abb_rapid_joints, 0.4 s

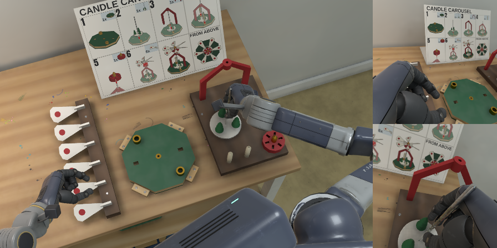R joints 61 76 -100 106 40 -60 82, 526 -220 104, 9 24 -97, 94 -34 0, 19, tips 15 30 124, 21 64 126, 4 64 126, -12 65 122, -27 67 109. L joints 102 60 -96 120 91 -47 20, 407 202 183, 6 -71 -70, -100 1 -9, 8, tips 15 -31 124, 16 -63 125, 6 -44 75, -10 -40 66, -21 -39 60. Torso joints 646. Base. Camera -37 88 1307, 42 -14 -90, -32 -95 -1
T_ROB_R: MoveAbsJ [61.5,75.7,-100.2,106.1,40.0,-60.0,82.5], vmax, fine, tool0;
T_ROB_R: g_MoveTo 19.1;
T_ROB_R: Set_thumb [15.1,29.8,124.3];
T_ROB_R: Set_index [20.9,63.9,125.5];
T_ROB_R: Set_middle [4.1,64.0,125.7];
T_ROB_R: Set_ring [-12.4,64.9,121.8];
T_ROB_R: Set_little [-27.5,66.9,109.1];
T_ROB_L: MoveAbsJ [102.4,59.8,-95.7,120.0,90.7,-47.2,20.5], vmax, fine, tool0;
T_ROB_L: g_MoveTo 7.7;
T_ROB_L: Set_thumb [14.7,-30.7,124.5];
T_ROB_L: Set_index [15.5,-63.0,125.3];
T_ROB_L: Set_middle [6.2,-43.8,74.5];
T_ROB_L: Set_ring [-9.8,-40.3,66.0];
T_ROB_L: Set_little [-21.5,-39.1,59.5];
Set_torso [646.4];
Set_base [0.0,0.0,0.0];

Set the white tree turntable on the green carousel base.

T_ROB_R: g_MoveTo 2.0;
T_ROB_R: Set_thumb [15.2,37.7,124.4];
T_ROB_R: Set_index [21.0,53.8,125.6];
T_ROB_R: Set_middle [4.1,53.1,125.8];
T_ROB_R: Set_ring [-12.4,54.7,121.8];
T_ROB_R: Set_little [-27.6,57.7,109.1];
T_ROB_L: g_MoveTo 7.9;
T_ROB_L: Set_thumb [14.7,-30.6,124.5];
T_ROB_L: Set_index [14.5,-63.2,125.9];
T_ROB_L: Set_middle [6.1,-43.7,74.7];
T_ROB_L: Set_ring [-9.7,-40.3,65.8];
T_ROB_L: Set_little [-21.3,-39.1,60.1];
